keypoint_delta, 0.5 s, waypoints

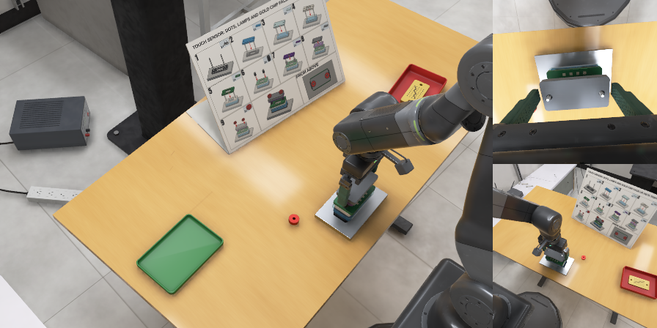R 248 984 687, 0 100 0, -65 0 -76, 110. Base. Camera 1863, 0 80 60, 100 0 0

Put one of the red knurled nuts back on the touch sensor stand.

R509460581501500501501501501 B500500500
